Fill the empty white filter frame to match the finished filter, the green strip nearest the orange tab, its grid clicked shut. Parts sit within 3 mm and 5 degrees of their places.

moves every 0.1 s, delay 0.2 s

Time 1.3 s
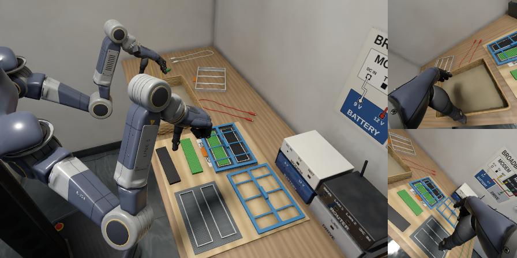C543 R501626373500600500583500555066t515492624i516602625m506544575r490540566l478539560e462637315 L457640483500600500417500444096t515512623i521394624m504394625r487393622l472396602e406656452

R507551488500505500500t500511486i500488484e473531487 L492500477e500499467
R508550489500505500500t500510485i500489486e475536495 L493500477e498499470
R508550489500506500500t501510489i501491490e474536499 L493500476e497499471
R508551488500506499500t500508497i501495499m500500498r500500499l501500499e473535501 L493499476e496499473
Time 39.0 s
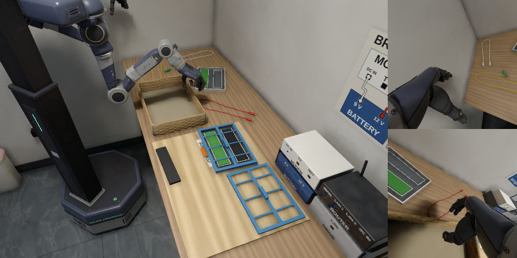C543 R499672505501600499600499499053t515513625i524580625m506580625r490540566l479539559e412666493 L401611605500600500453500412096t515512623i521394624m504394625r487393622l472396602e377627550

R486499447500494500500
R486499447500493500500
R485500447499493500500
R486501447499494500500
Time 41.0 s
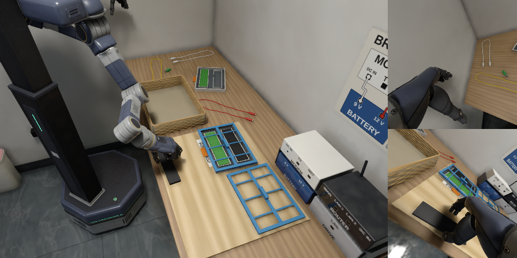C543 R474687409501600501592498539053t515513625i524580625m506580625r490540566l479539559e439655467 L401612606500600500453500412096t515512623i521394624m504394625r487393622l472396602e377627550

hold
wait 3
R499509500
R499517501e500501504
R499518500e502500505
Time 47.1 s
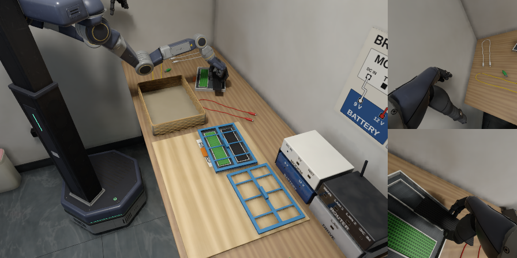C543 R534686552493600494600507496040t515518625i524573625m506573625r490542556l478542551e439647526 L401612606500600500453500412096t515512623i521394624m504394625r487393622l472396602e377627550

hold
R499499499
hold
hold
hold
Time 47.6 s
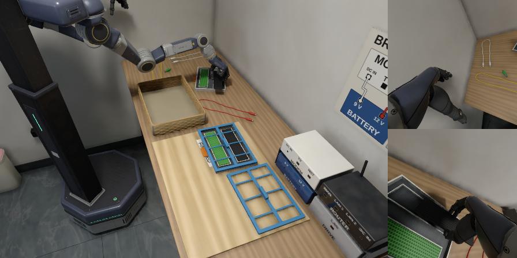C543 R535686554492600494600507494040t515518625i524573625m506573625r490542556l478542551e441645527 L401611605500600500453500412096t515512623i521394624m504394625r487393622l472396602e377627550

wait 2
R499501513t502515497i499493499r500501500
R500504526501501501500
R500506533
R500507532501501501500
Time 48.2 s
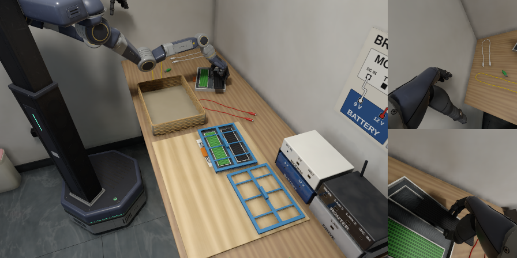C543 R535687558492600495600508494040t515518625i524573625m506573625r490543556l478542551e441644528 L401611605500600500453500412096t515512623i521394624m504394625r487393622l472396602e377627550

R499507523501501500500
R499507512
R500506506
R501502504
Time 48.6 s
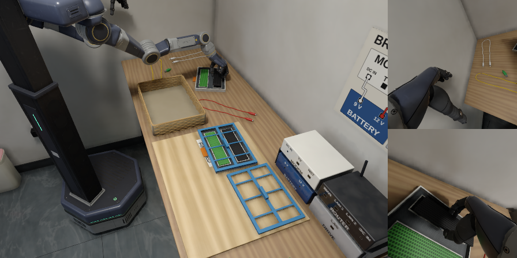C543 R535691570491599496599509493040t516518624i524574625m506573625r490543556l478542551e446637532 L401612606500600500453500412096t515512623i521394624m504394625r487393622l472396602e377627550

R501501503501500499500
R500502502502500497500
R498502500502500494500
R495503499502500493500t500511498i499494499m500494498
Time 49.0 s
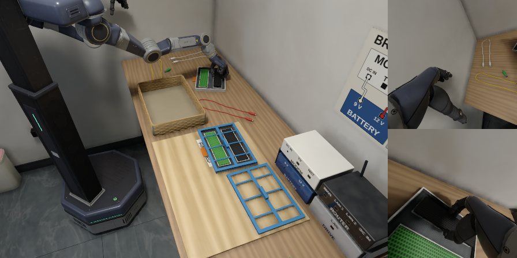C543 R537693572492600497599508493040t516518624i524574625m506573625r490543556l478542551e448635532 L401611605500600500453500412096t515512623i521394624m504394625r487393622l472396602e377627550

R496502499502500495500t500504500i500498500m500498500
R497501499t500499500i500501500m500501500
Rt500498500i500502500m500503501 L499500500
Rt500497500i500504500m500504500
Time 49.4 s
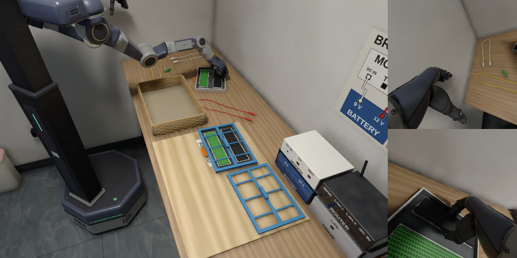C543 R536694572500600500600500493042t515517625i524574625m506573625r490543556l478542551e443641531 L401611605500600500453500412096t515512623i521394624m504394625r487393622l472396602e377627550

Rt500496500i500505500m500505501
Rt500497500m500504500r500499501l500500501
Rm500503500l500499501
Rt500500499r500500503l500499501
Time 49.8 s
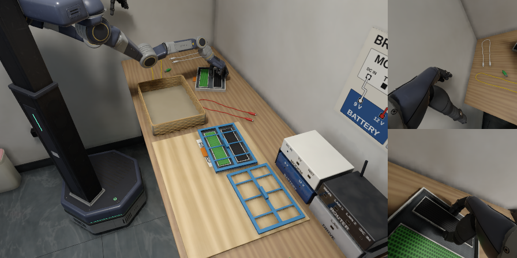C543 R536694572500600500600500493050t515513625i524579625m506578625r490543556l478542551e443641531 L401612606500600500453500412096t515512623i521394624m504394625r487393622l472396602e377627550

Rt500501500r500500502l500500501
Rl501500502
Rm500501500r500499501
hold
R499497499t500501500i500499500m501500500r500498507l501498506
R499487498r500499503l500499503
R499477494t500504500i500496500m500496500r500499505l500499504
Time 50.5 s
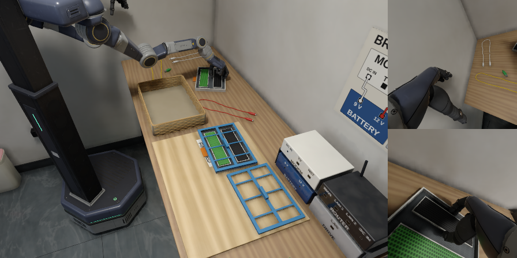C543 R536694572500600500600500493051t515514625i524580625m506580625r490542560l478541554e443641531 L401612606500600500453500412096t515512623i521394624m504394625r487393622l472396602e377627550

R500473479500498500500t500512500i500488500m500488500
R500474464500497500500t500512500i500488500m500488500
R501480453500496500500t500502500i500499500m500499500
R502487449500496500500t500506498i500497499m499497499r500500499l501500499
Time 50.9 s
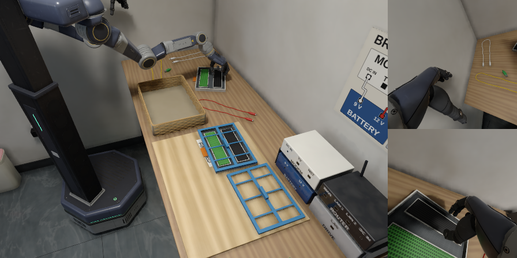C543 R536685566500600500600500495036t515521625i524572626m507572625r490540566l478539559e441642530 L401612606500600500453500412096t515512623i521394624m504394625r487393622l472396602e377627550

R503494447500496499500t499500500i500499500m500499500r500501500l501500500
R502497447500496499500t500505499i500495499m500495499r500500499
R502499447500495500500t501508499i499495499m500495499r500500497l500500498
R502499447500495500500t500501500i500499500m500499500r500500501l500500501e501506486
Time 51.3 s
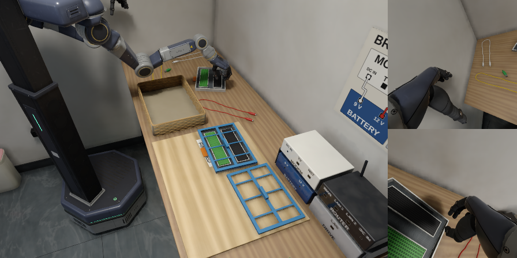C543 R538681544501600500600499501028t515526624i524568625m506568625r490540566l479539559e439649523 L401612605500600500453500412096t515512623i521394624m504394625r487393622l472396602e377627550

R502499446500496500500t500501500i500500501m500500501r500500501l500500501
R502499447500496500500t499496501i500503501m500502501r500500502
R503499447500496499500t499498501i500501501
R502499447500495499500
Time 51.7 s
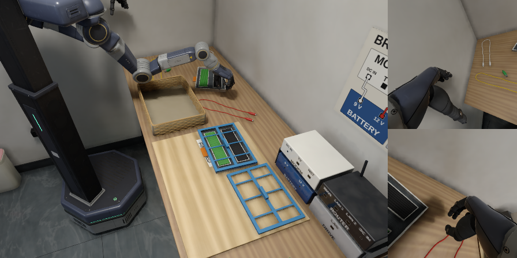C543 R539681520501600500600499508022t516529624i524566625m506566625r490540566l479539559e439653516 L401612606500600500453500412096t515512623i521394624m504394625r487393622l472396602e377627550

R502499446500495500500i500499500
R502499446500496500500
R502499447500496499500
R502499447500496499500
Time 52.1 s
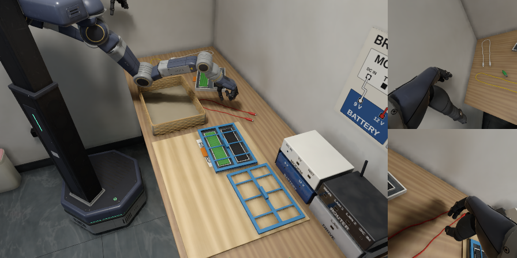C543 R541681497501600500599499515025t515527625i524566626m506567625r490540566l479539560e442654508 L401612606500600500453500412096t515512623i521394624m504394625r487393622l472396602e377627550

R502499447500496499500
R502498447500495499500
R502499447500495500500
R502499447500496500500
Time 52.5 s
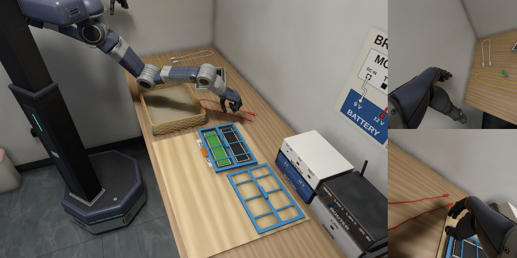C543 R542681474502600501598498521025t515527625i523566626m506567625r490540566l479539560e449651500 L401612606500600500453500412096t515512623i521394624m504394625r487393622l472396602e377627550

R502498447500496499500
R502498446500496499500
R502499447500496499500
R502499449500496499500
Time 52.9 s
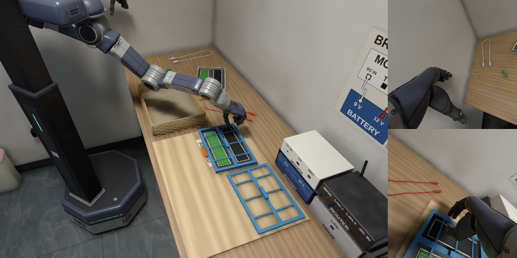C543 R544681451503600501596497528025t515527625i523566626m506567625r490540566l479539560e457645487 L401612606500600500453500412096t515512623i521394624m504394625r487393622l472396602e377627550

R501498458500497499500
R500498470500498499500
R499498485499498500500
hold
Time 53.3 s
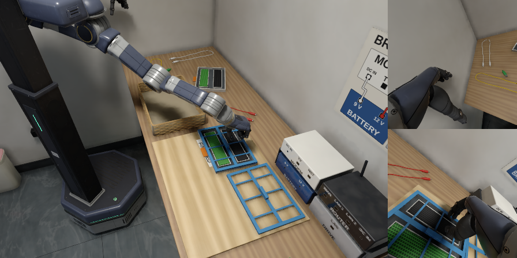C543 R545681431503600502594496533025t515527625i523566626m506567625r490540566l479539560e463636471 L401611605500600500453500412096t515512623i521394624m504394625r487393622l472396602e377627550

R499499500
hold
hold
B499499500
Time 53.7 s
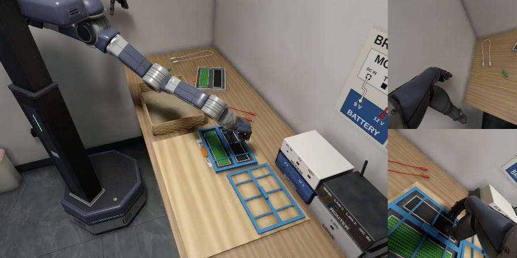C543 R545681428503600501594497534025t515527625i523566626m506567625r490540566l479539560e464633467 L401612606500600500453500412096t515512623i521394624m504394625r487393622l472396602e377627550

B495495500
B487486500
B478476501
B470467501
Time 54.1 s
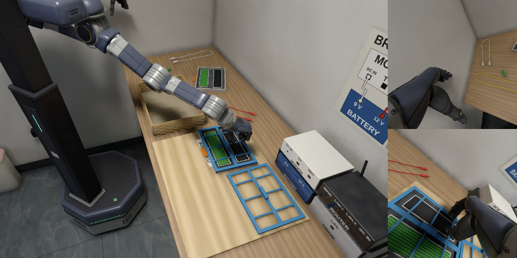C543 R545680427503600501594497534025t515527625i523566626m506567625r490540566l479539560e464633466 L401612604500600499453499412096t515512623i521394624m504394625r487393622l472396602e377627549

B464460500
B460456500
B459454500
B461456501
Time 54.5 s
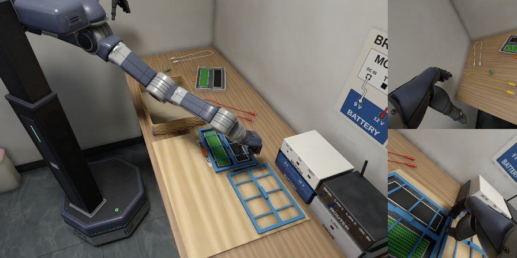C543 R553681407503600501594497534025t515527625i523566626m506567625r490540566l479539560e470633449 L409611584500600500453500412096t515512623i521394624m504394625r487393622l472396602e384627532

B464460501
B468465500
B475473500
B484482500
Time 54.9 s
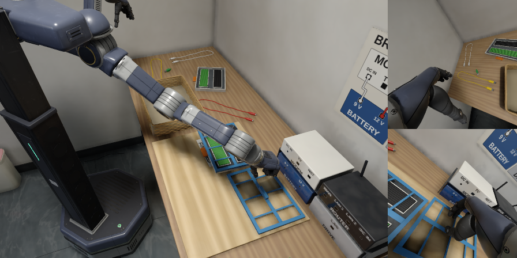C543 R562681384503600501594497535025t515527625i523566626m506567625r490540566l479539560e479633426 L417611561500600500454500411096t515512623i521394624m504394625r487393622l472396602e392627508

B493492500
hold
hold
hold
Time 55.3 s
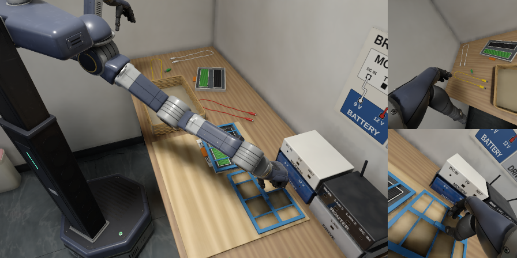C543 R565681375503600501594497535025t515527625i523566626m506567625r490540566l479539560e483634415 L420611552500600500454500411096t515512623i521394624m504394625r487393622l472396602e396627497

hold
hold
hold
hold
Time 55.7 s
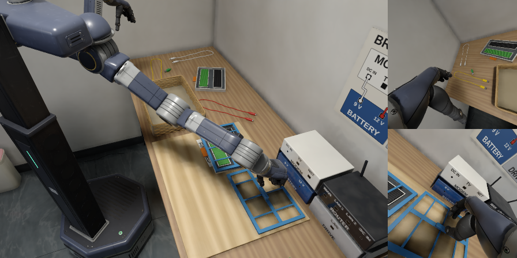C543 R564681376503600501594497535025t515527625i523566626m506567625r490540566l479539560e483633415 L420612553500600500454500411096t515512623i521394624m504394625r487393622l472396602e396627498

hold
hold
R497509498
R497520496500501500500
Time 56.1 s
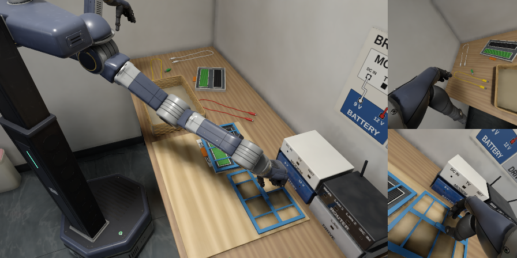C543 R564680376503600501594497535025t515527625i523566626m506567625r490540566l479539560e483633415 L420612553500600500454500411096t515512623i521394624m504394625r487393622l472396602e396627498

R497523497
R498518498
R498514499500500499500
R498510500
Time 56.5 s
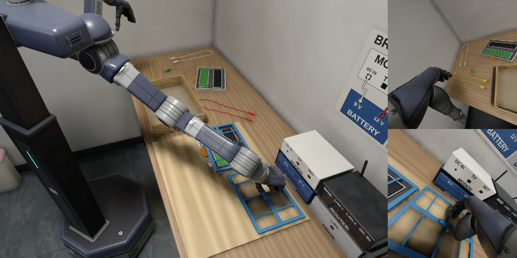C543 R564689375503600501594497534025t515527625i523566626m506567625r490540566l479539560e482634414 L420611553500600500454500411096t515512623i521394624m504394625r487393622l472396602e396627497

R498505500
hold
hold
Rt500505500i500495500m500496500
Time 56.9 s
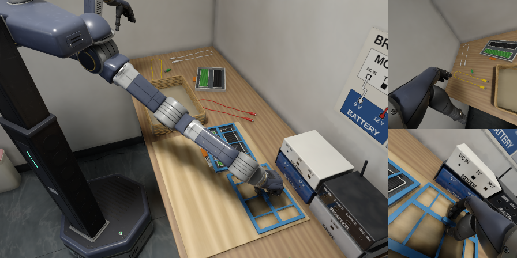C543 R564693375503600501594496534025t515527625i523566626m506567625r490540566l479539560e481635413 L420612553500600500454500411096t515512623i521394624m504394625r487393622l472396602e396627498

Rt500506500i500494500m500495500
Rt500506500i500494500m500495500
Rt500506500i500494500m500495500
Rt500505500i500494500m500495500
Rt500501500m500495500
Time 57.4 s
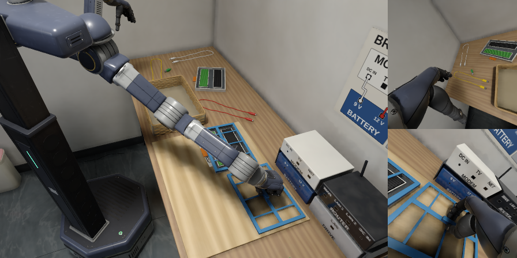C543 R564692375503600501594496534013t515533625i524560626m506562625r490540566l479539560e481635413 L420612553500600500454500411096t515512623i521394624m504394625r487393622l472396602e396627498

Ri500499499m500495500
Rt501508498i499495498m500498499
R499498500t502517494i499492497m500496497r500500498l500500498
R499493500t503524491i498488496m499493495r500500497
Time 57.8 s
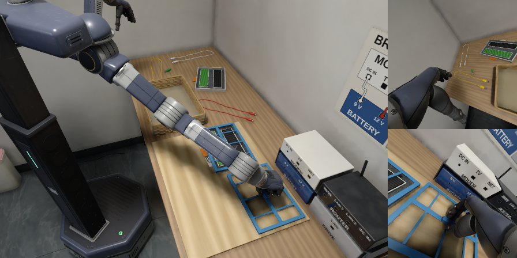C543 R564692375503600501594496534010t515533625i524557626m506557626r490540566l479539560e481635413 L420612553500600500454500411096t515512623i521394624m504394625r487393622l472396602e396627498

R499486500t503524490i497487495m499491495l501500497
R498476500t503523491m499490495r500500497
R498470500r500500497l501501498
R499471499t503522492l500500498
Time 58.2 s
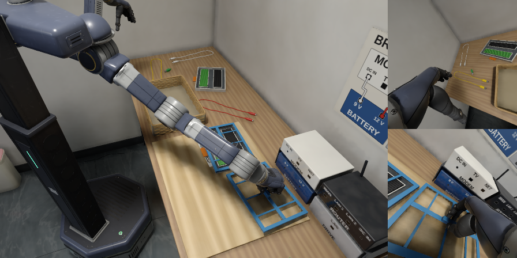C543 R564689375503600501594496534007t514536624i524557626m506558625r490540563l479539557e482635413 L420612553500600500454500411096t515512623i521394624m504394625r487393622l472396602e396627498

R499477499r500500497l500500498
R499486500
Rr500501497l500501498
hold
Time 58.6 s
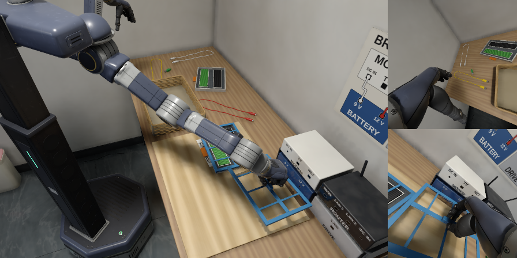C543 R564678375504600501594496534007t514536624i524557626m506558625r490540560l479540554e483634415 L420612553500600500454500411096t515512623i521394624m504394625r487393622l472396602e396627498

hold
Rr500501498l500501498 B502503500
B509511500
B520521500
Rr499502499 B529531500
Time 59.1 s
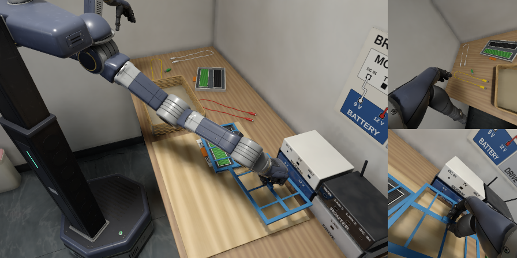C543 R564678375503600501594496534007t514536624i524557626m506558625r490541557l479541552e483633415 L420611553500600500454500411096t515512623i521394624m504394625r487393622l472396602e396627498

R497496506 B535539500
B538543500
B538543500
B535539500
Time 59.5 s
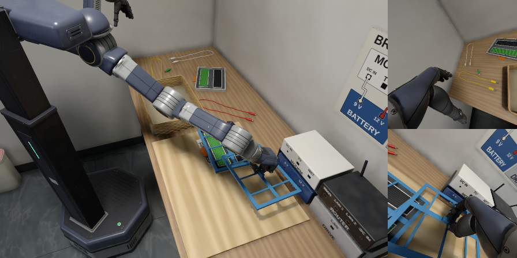C543 R558678391503600501594496534007t514536624i524557626m506558625r490543556l478542551e477634431 L414611569500600500454500411096t515512623i521394624m504394625r487393622l472396602e390627514

B529532500
B521522500
B510512500
hold
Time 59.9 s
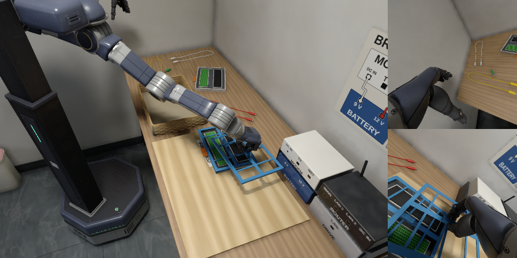C543 R549677413504600501594496534007t514536624i524557626m506558625r490543556l478542551e469633452 L406612591500600499454500411096t515512623i521394624m504394625r487393622l472396602e382627535

hold
hold
hold
R498497504500500500500
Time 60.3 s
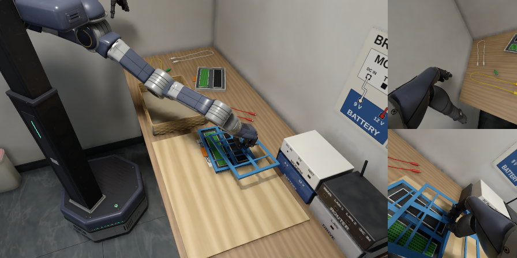C543 R548678416503600501594496534007t514536624i524557626m506558625r490543556l478542551e468633455 L405611593500600500454500411096t515512623i521394624m504394625r487393622l472396602e381627538

hold
hold
hold
Rt504522491m499490495
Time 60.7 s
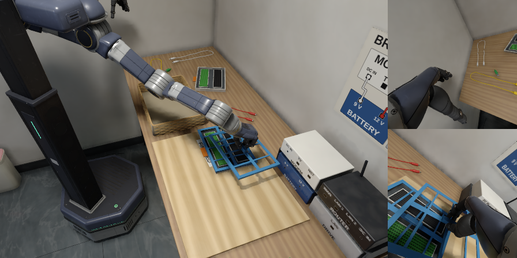C543 R548677417503600501594496534007t514536624i524557626m506558625r490543556l478542551e468633456 L404612595500600500454500411096t515512623i521394624m504394625r487393622l472396602e381627539

hold
R498498509500501500500
R498499522500503500500
R499500535501506499500
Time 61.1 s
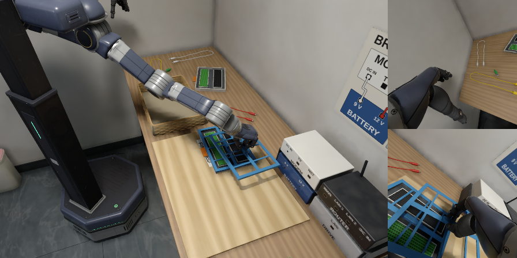C543 R548677416503600501594496534007t514536624i524557626m506558625r490543556l478542551e468633456 L405611594500600500454500411096t515512623i521394624m504394625r487393622l472396602e381627539

R500500545501507499500
R499499550501508499500
R498499552501508499500
R498500552501508499500
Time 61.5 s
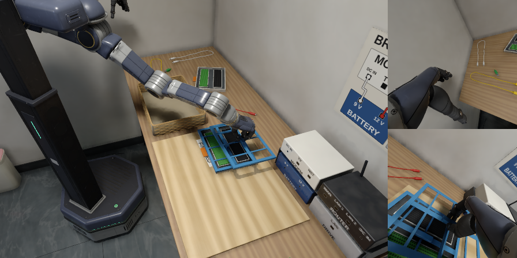C543 R548678430504600502596495526007t514536624i524557626m506558625r490543556l478542551e465641468 L405612594500600500454500411096t515512623i521394624m504394625r487393622l472396602e381627539

R498500551501508499500
R498499552502508499500
R498499552502508499500
R497500552501508500500
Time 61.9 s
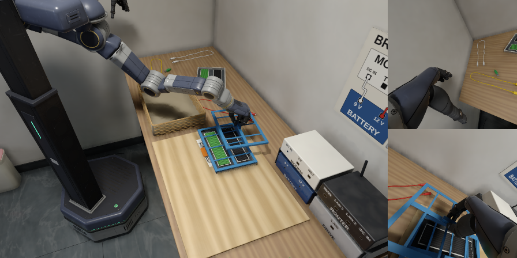C543 R548678453506600502599494514007t514536624i524557626m506558625r490543556l478542551e456650483 L405612594500600500454500411096t515512623i521394624m504394625r487393622l472396602e381627539

R497500552501508500500
R496499552501508499500
R495500551501507499500
R495499551501508499500
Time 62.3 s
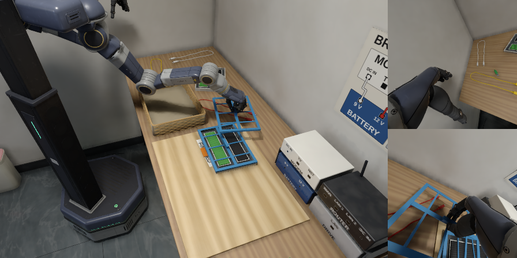C543 R548678476507600503600492502007t514536624i524557626m506558625r490543556l478542551e448654493 L405612594500600500454500411096t515512623i521394624m504394625r487393622l472396602e381627539

R494499552501508499500
R493499552501506499500e491497520
R492500551501503500500
R491499551
